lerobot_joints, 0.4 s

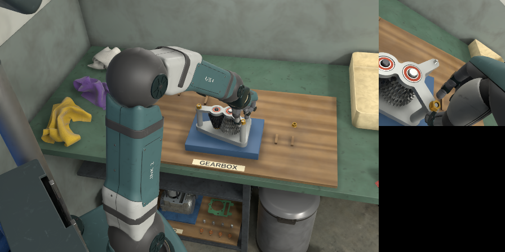R joints -22 8 124 10 5, 509 205 143, 0 6 -100, 95 31 2, 14, tips 15 26 124, 16 67 125, 6 43 74. Torso joints 540. Base. Camera -69 -478 930, 37 64 -67, 83 -55 -7
{"j1.pos": -22.4, "j2.pos": 7.9, "j3.pos": 123.7, "j4.pos": 10.2, "j5.pos": 5.3, "grip.pos": 15, "thumb_x.pos": 15.0, "thumb_y.pos": 25.8, "thumb_z.pos": 124.0, "index_x.pos": 15.5, "index_y.pos": 67.1, "index_z.pos": 125.2, "middle_x.pos": 6.2, "middle_y.pos": 43.0, "middle_z.pos": 74.2, "t1.pos": 540.3, "forward.pos": 0.0, "left.pos": 0.0, "turn_left.pos": 0.0}

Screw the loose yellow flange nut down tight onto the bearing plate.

{"j1.pos": -22.4, "j2.pos": 7.8, "j3.pos": 123.8, "j4.pos": 9.9, "j5.pos": 4.6, "grip.pos": 11, "thumb_x.pos": 15.0, "thumb_y.pos": 29.8, "thumb_z.pos": 124.0, "index_x.pos": 15.5, "index_y.pos": 63.1, "index_z.pos": 125.2, "middle_x.pos": 6.1, "middle_y.pos": 43.1, "middle_z.pos": 74.6, "t1.pos": 540.3, "forward.pos": 0.0, "left.pos": 0.0, "turn_left.pos": 0.0}
